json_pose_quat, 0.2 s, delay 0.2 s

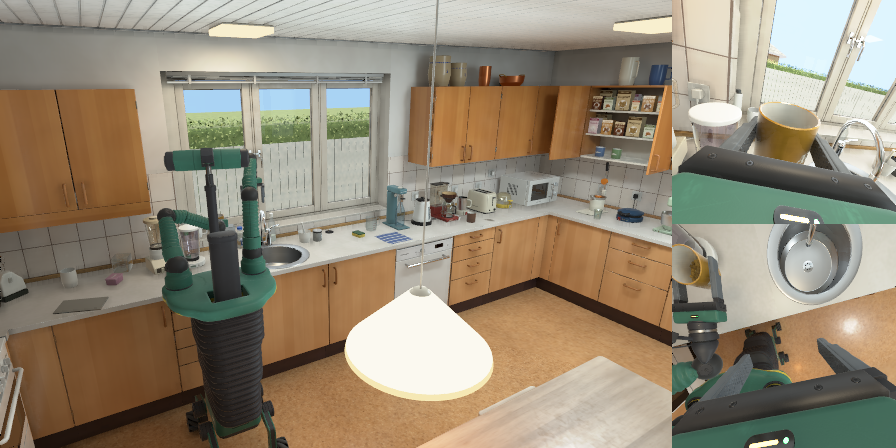R 376 -313 495, 0 0 -100, 0 -100 0, 110. L 598 -138 341, 97 -18 -14, -18 -98 0, 78. Base. Camera -2099 415 1161, 84 -44 -30, -46 -89 -1
{"right": {"position": [0.376, -0.313, 0.495], "rotation": [0.000, -1.000, 0.001, 0.000], "gripper": 0.110}, "left": {"position": [0.598, -0.138, 0.341], "rotation": [0.059, 0.751, -0.068, 0.655], "gripper": 0.078}, "base": [0.000, 0.000, 0.000]}

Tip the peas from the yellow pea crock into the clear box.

{"right": {"position": [0.376, -0.312, 0.495]}, "left": {"rotation": [0.059, 0.750, -0.069, 0.655], "gripper": 0.066}, "base": [0.033, 0.093, 0.003]}
